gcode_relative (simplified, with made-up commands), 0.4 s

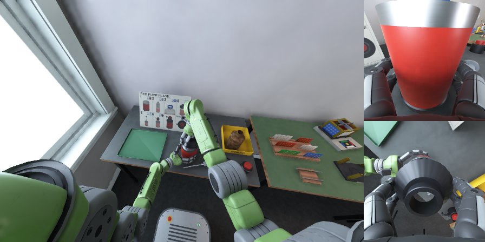R 525 21 219, 0 -2 -100, 78 -62 1, 108, tips 20 -63 148, 18 60 147, -18 61 147, -18 -62 147. L 526 30 57, 71 -69 -13, -70 -71 0, 103, tips 18 60 148, 18 -59 147, -18 -58 147, -18 60 147. Base. Camera 111 14 855, 65 10 -75, 16 -99 0

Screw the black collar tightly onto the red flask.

T1 G91 G1 X1.5 Y6.0 Z-31.4 A0.0 B-0.1 C1.4 S92.9
T1 M100 (index) 1.0 0.0 0.0
T1 M100 (middle) 1.0 0.0 0.0
T1 M100 (ring) 1.0 0.0 0.0
T2 G91 G1 X0.0 Y0.3 Z0.0 A0.0 B0.0 C0.0 S88.1
